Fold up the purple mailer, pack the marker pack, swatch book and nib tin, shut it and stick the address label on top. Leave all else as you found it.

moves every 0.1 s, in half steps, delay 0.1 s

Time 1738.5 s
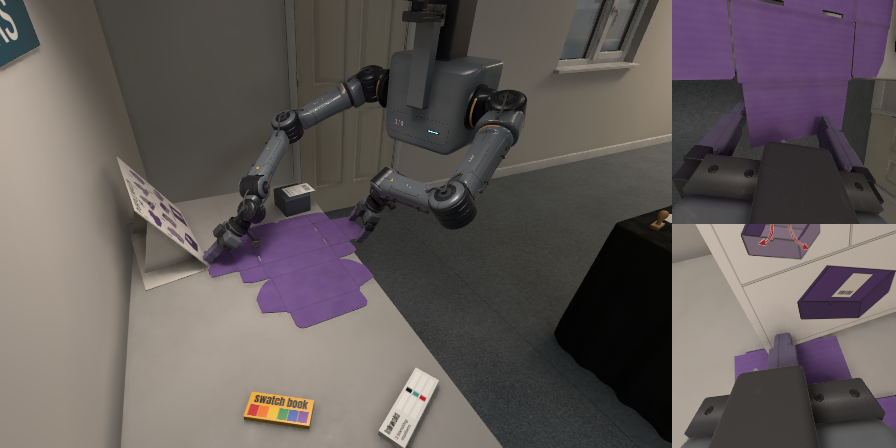C533 R399684479431567471461500592000e459604569 L522688530457589518478470593094e575611444

hold
L493498513
R491504491
L493496513
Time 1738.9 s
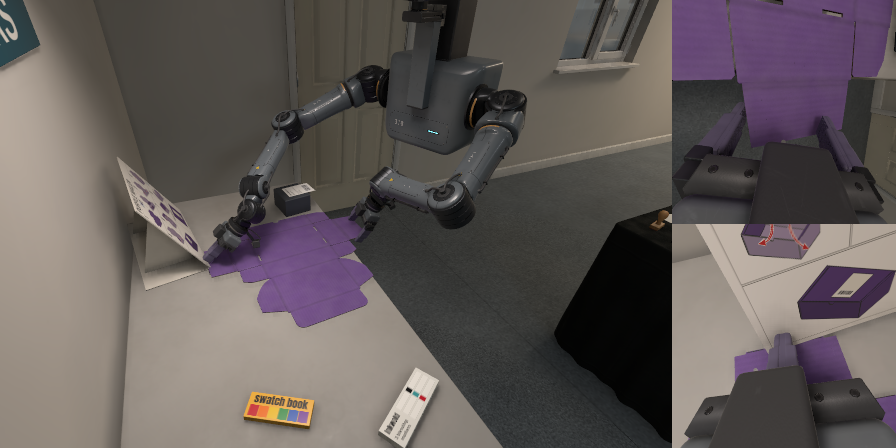C533 R399684479431567471461500592000e459604569 L521688530457589518478470593094e574611445

hold
L493498513
L493498513e493496504
hold
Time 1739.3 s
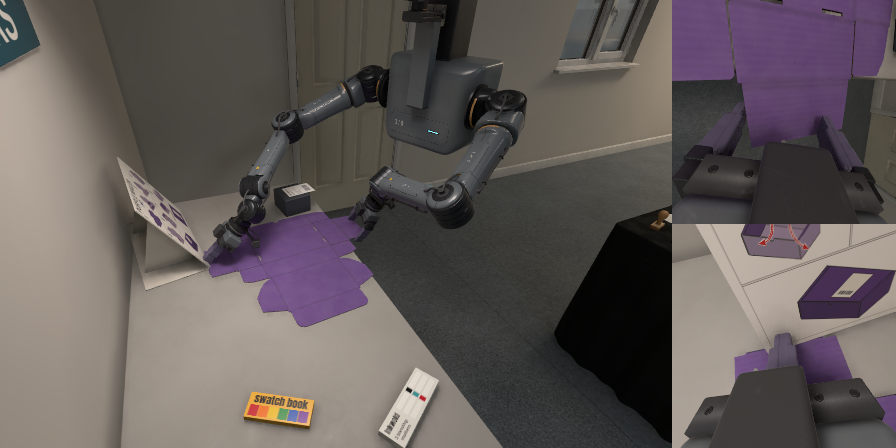C533 R399684479431567471461500592000e460604569 L521688531457589518478470593094e574611446

L493496513
hold
hold
hold
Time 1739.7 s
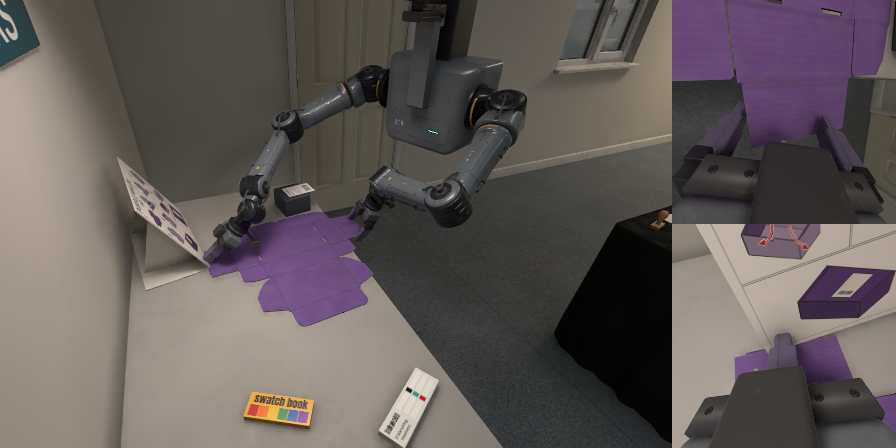C533 R399684479431567471461500592000e460604569 L521688532457589518478470593094e573611446

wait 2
L495498507
R489506492 L493498508
L494498510
hold
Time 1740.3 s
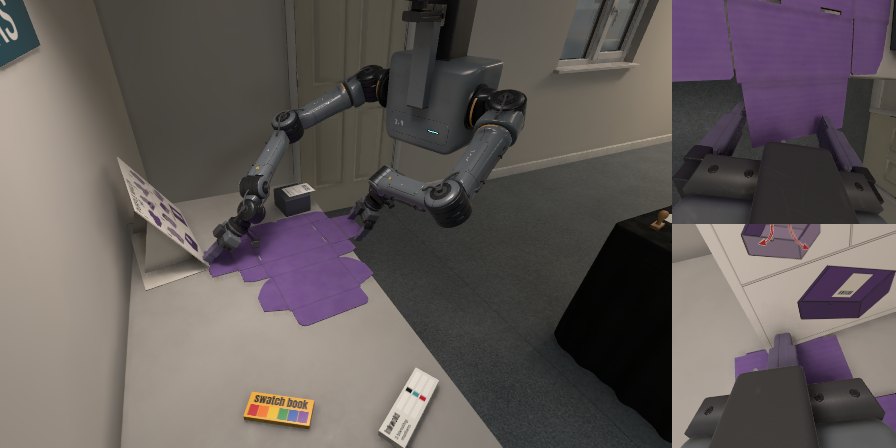C533 R399684479431567471461500592000e460604569 L521688532457588518478470593094e572611446

L494498510
hold
L494498510
hold
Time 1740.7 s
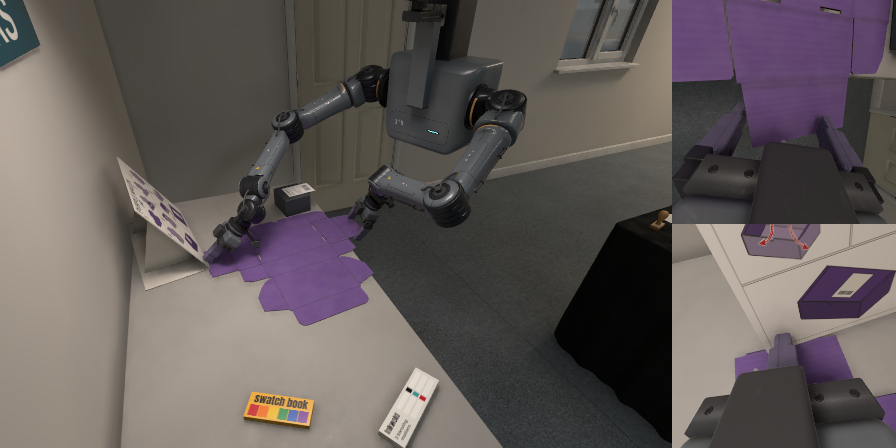C533 R399684479431567471461500592000e460604569 L521688533457588518478470593094e572611447

L494496510
L494496510
L494498510
L494498510
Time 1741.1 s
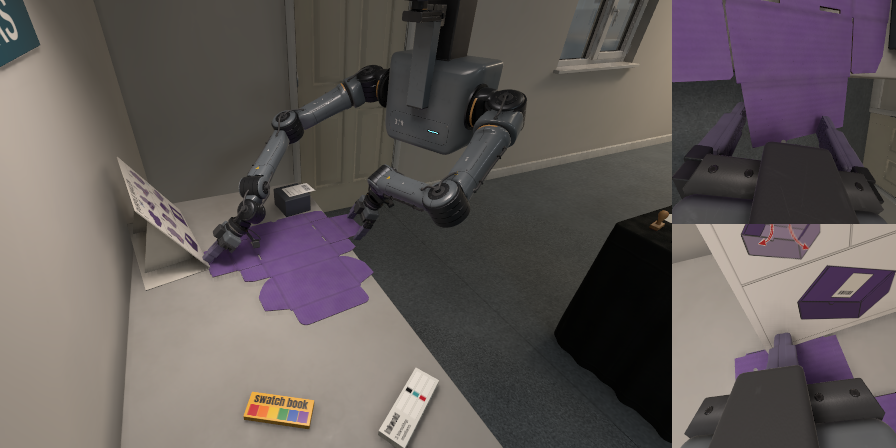C533 R399684479431566471461500592000e460604569 L520688534457588518478470593094e572611447

hold
L494496510
L494496510
L494498510
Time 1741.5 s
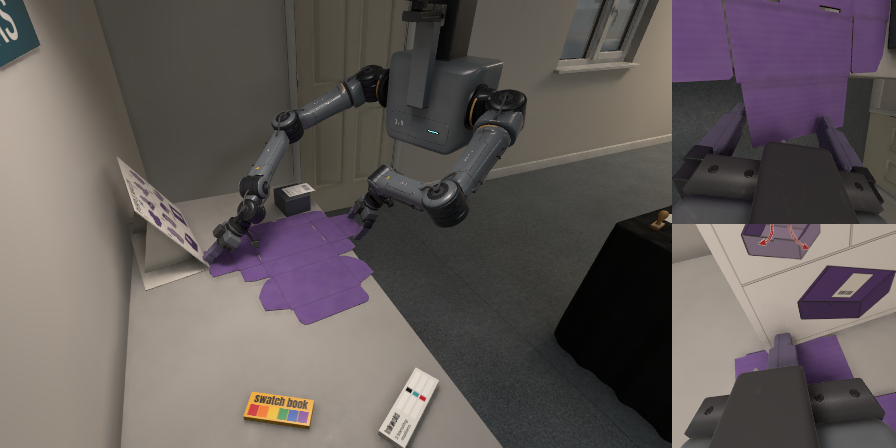C533 R399684479431566471461500592000e460604569 L520688534457588518478470593094e571612448

L494498510
L494496510
L494496510
hold
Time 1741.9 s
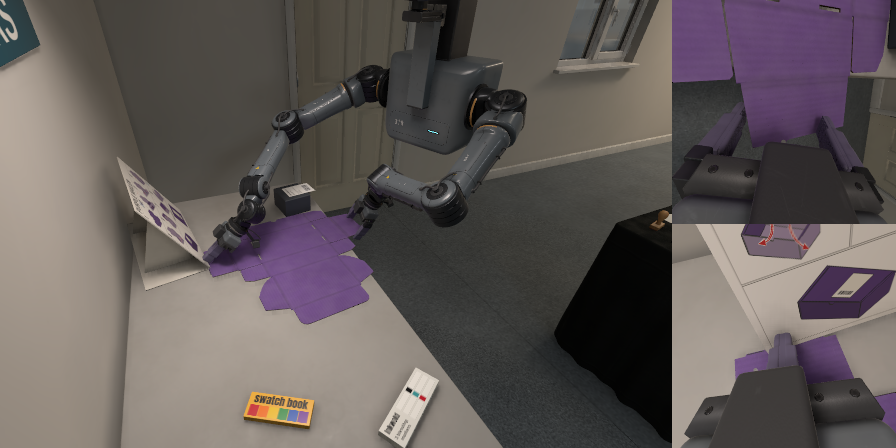C533 R399684479431566471461500592000e460604569 L520688534457589518478470593094e571612448

hold
R489506492 L495498512
R486506491 L493498513
L494496514
hold
L493496517
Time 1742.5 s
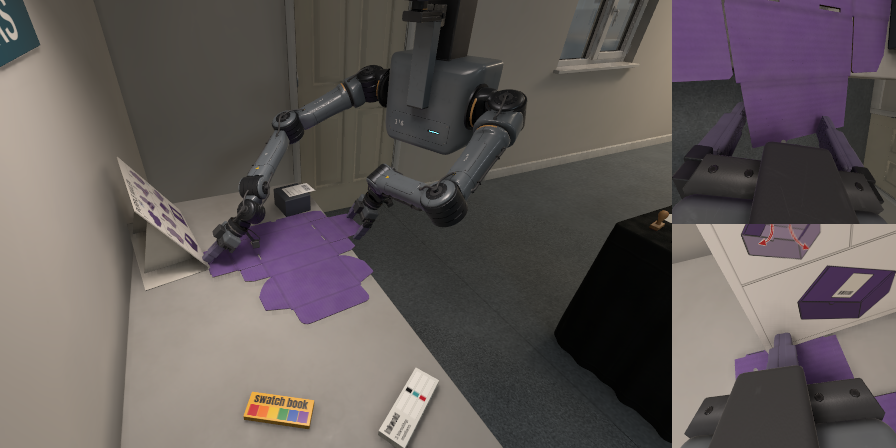C533 R399684478431567471461500592000e460604569 L520688535457589518478471593094e571612449

hold
L493496517
L491496518
L492496520
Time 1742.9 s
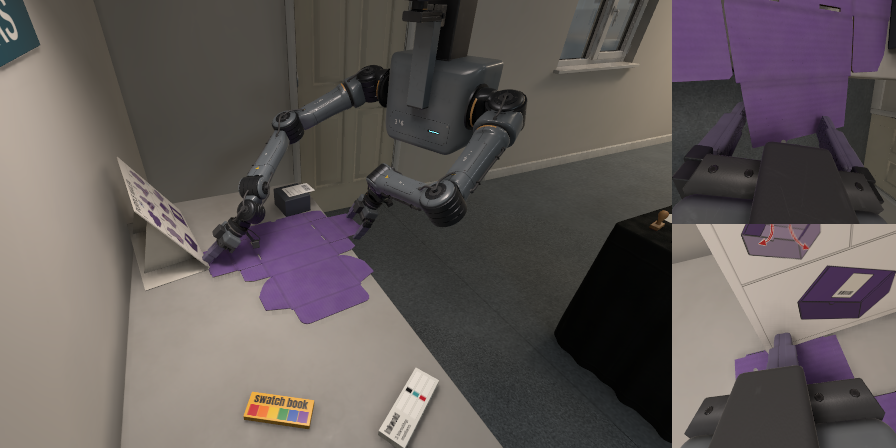C533 R399684478431567471461500592000e460604569 L520688535457589517478471593094e570612449

hold
L493496513
L498498505
L500500504
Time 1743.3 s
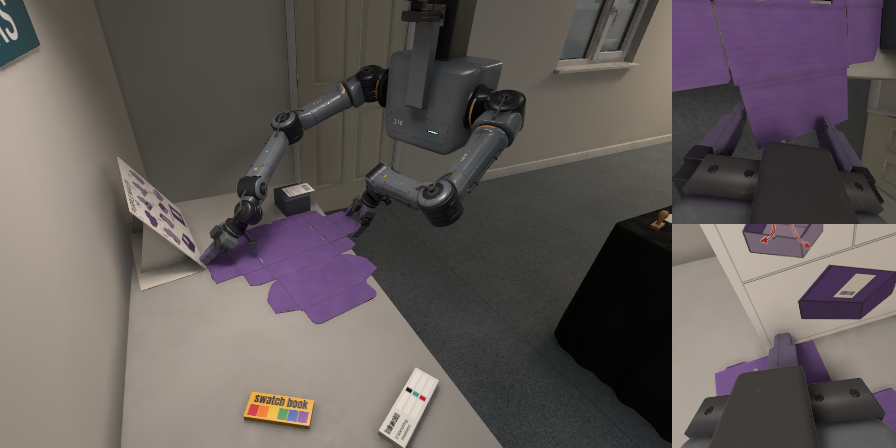C533 R397684477431567471461500592000e460604567 L519688537457588519479469593094e569613450

R501504502 L500500504
L497500504
L497500504
L496500505
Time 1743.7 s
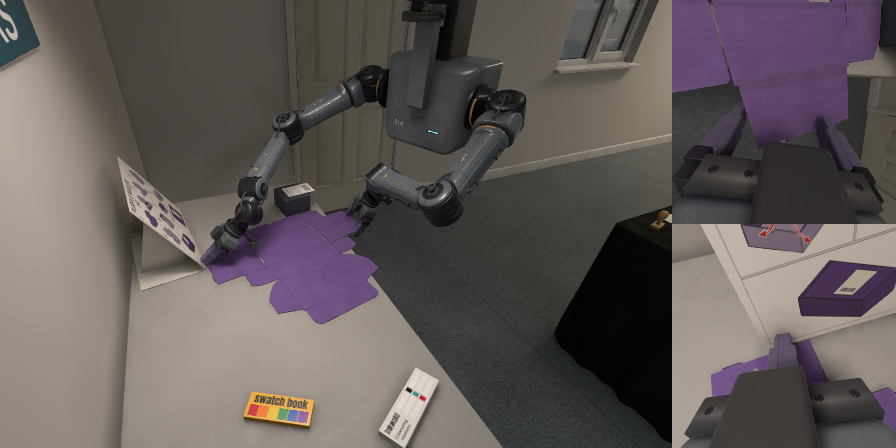C533 R397685478432567471460500592000e460604567 L519688538457588519479469593094e569613451

L496500505
hold
hold
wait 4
R507488505 L502500490
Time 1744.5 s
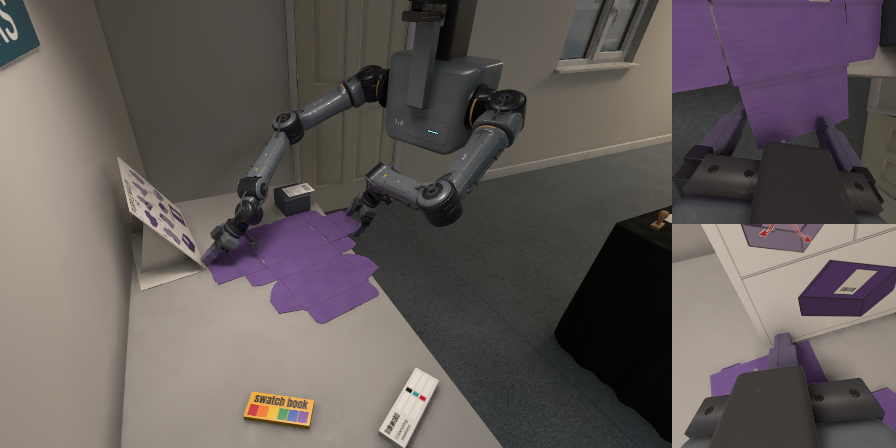C533 R397685477432567471460500592000e460604567 L519688538457588519478469593094e569613451

R517476511 L507496478e513486477
R517470523 L511482474
R513470534503498496500 L510468472
R509466552503498494500 L507462462497504499500
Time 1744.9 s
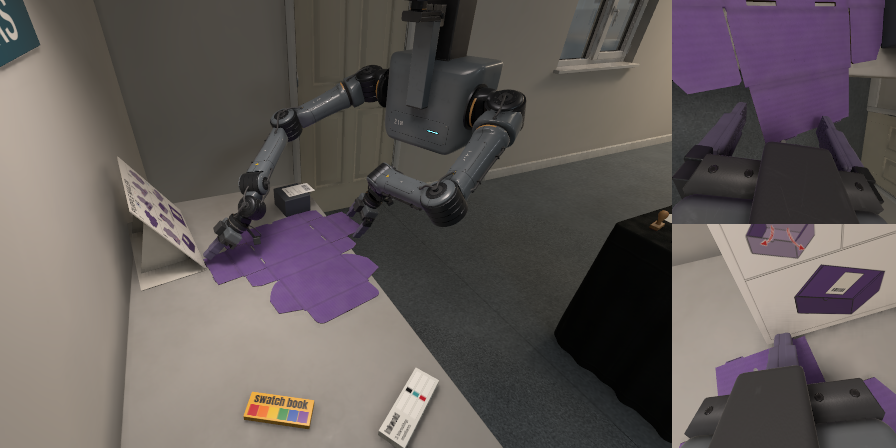C533 R400682479432567471460500592000e458602573 L520687535457588520479469593094e571611447

R507458564504496491500e477468569 L503460451493506499500
R505454574505496488500 L502458436489508497500
R504448577505496488500 L501458420486510496500e514438459
R508448579505496488500 L501454411485512497500e522432457
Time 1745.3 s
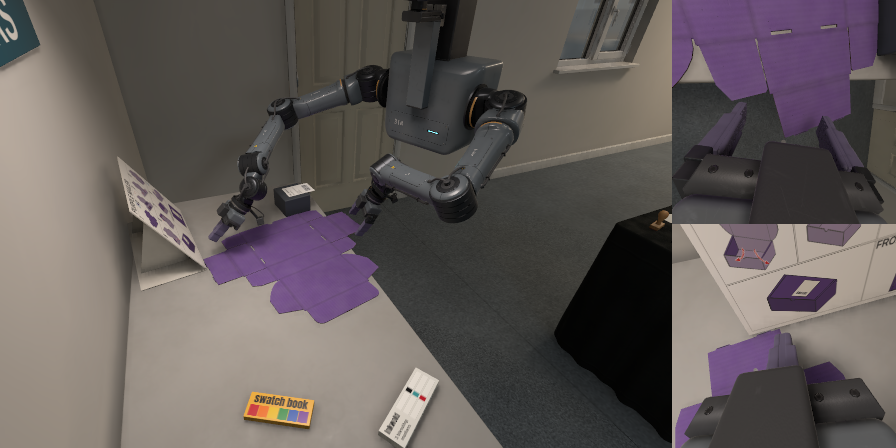C533 R402671494437572471458500591000e453596588 L522677524459589517483474595094e574603440

R510450579506496490500 L501452411485514497500e529436460
R509450577506496490500 L501454411485512497500e532438463
R507452573505496488500 L502454410484512495500
R507460564504498491500 L501454411485512497500
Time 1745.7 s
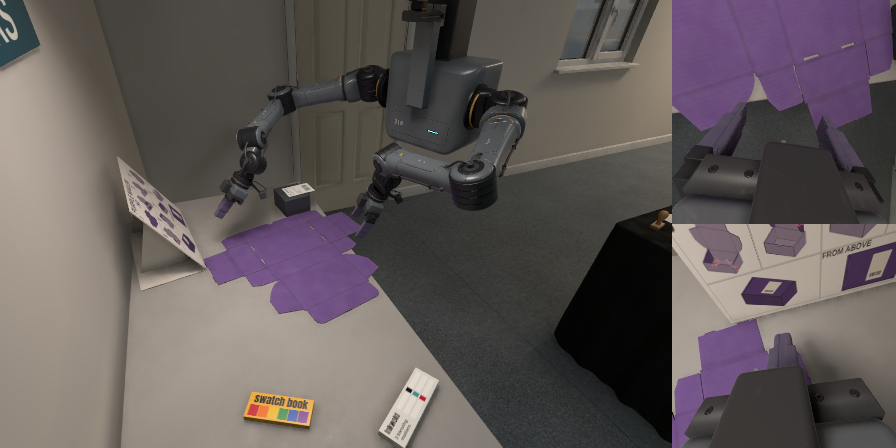C533 R404660511443577472455500589000e452589604 L522667504462592511492485599094e580588431

R505468552503498494500 L499456417486512496500
R504476538503498494500 L502462427486510496500
R502482526 L500468441490508498500
R500490513501500497500 L500478457493506499500
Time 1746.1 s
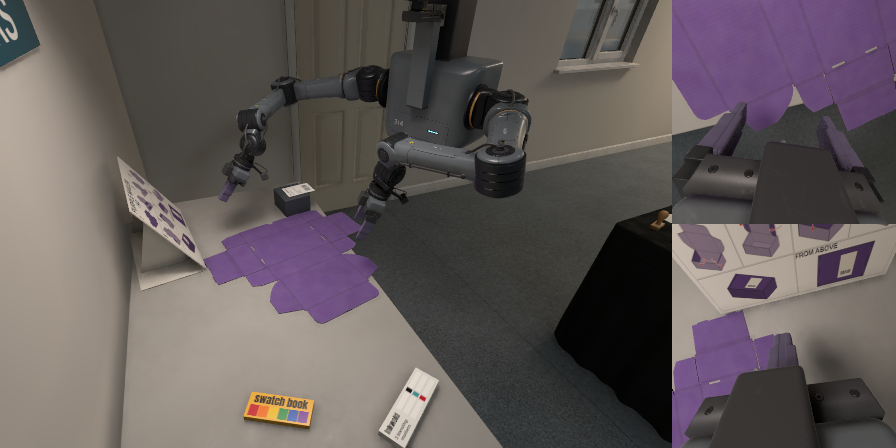C533 R406652523448581473453500588000e453584615 L522657486465594504501496600094e589577425

L500486470495504498500
L499492485
hold
L500500500
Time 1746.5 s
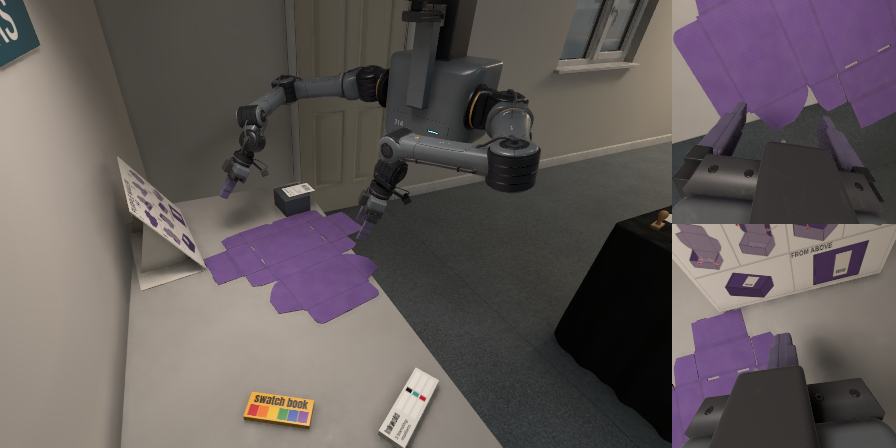C533 R406651524449582473453500588000e454583616 L522653479466594502504499600094e593574423

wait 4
R502500499
hold
hold
hold
B500500505
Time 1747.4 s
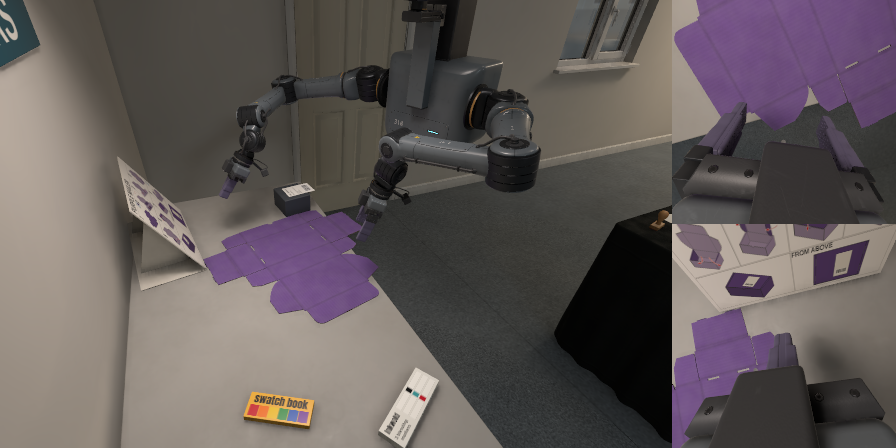C533 R406651524449582473453500588000e454583616 L522653479466594502504500600094e593574423

B501502518
B501504536
B502506550
B502507557
